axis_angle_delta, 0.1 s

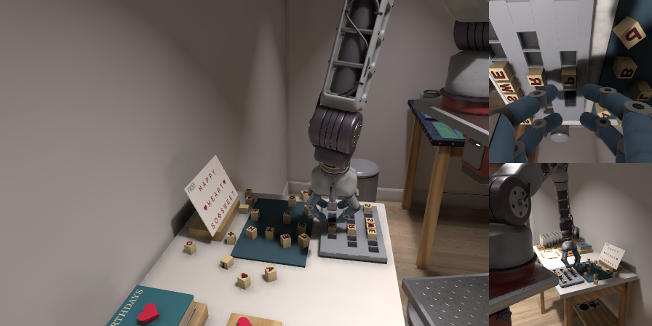R 603 183 63, -12 -38 -92, 97 -26 -1, 26, tips 19 -21 147, 18 21 147, -18 19 146, -18 -18 145. Base. Camera 800 862 491, 0 -92 -40, -100 3 -6

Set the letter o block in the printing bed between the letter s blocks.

position: 3.0 0.7 0.5; rotation: 0.74 -0.54 -0.41 2.1; gripper: 2.6; thumb: 0.0 0.0 0.0; index: 0.0 0.0 0.0; middle: 0.0 0.2 0.1; ring: 0.0 -0.2 0.1
base: 0.0 0.0 0.0
